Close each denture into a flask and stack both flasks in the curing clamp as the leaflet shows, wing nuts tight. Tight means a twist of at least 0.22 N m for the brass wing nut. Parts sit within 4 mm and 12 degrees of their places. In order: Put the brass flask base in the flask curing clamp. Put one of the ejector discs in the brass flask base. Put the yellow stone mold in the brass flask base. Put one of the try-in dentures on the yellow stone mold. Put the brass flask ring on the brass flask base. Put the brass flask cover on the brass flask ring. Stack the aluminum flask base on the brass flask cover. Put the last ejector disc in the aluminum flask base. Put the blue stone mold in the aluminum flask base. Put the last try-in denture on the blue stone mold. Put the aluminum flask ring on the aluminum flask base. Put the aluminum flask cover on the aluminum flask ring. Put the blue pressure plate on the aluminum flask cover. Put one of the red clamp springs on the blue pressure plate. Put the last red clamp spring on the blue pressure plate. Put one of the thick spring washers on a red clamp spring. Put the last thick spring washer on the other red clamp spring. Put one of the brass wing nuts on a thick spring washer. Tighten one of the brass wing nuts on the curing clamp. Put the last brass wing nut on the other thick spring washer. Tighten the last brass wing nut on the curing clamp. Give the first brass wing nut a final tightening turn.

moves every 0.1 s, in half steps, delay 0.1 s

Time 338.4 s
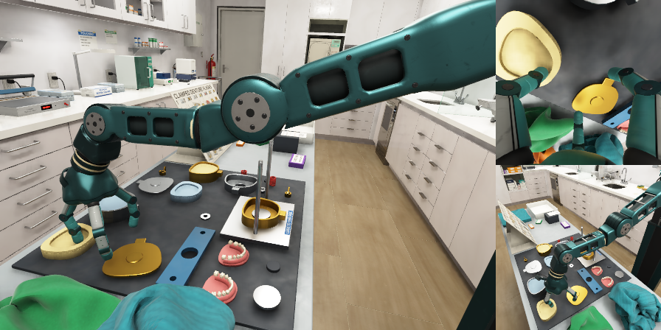C523 R430591364513599497599486494104t500438653i552530652m448530652e502519348

R528494493496500485500
R528492493496500485500
R528492493498500484500t500502500
R527494492496500482500
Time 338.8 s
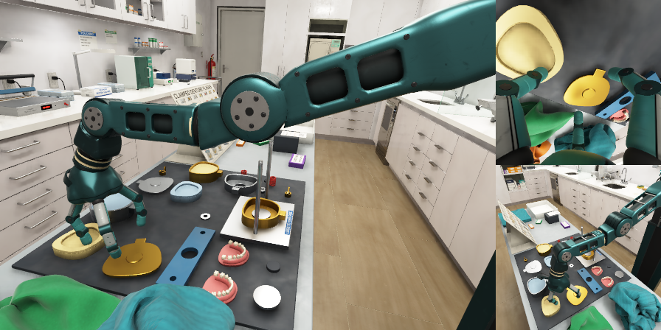C523 R435590363523597494597477495104t500439652i552530652m448530652e502519348

R527494492496500485500
R523494494496500488500t500502501
R523496494497500487500
R522496496499500488500
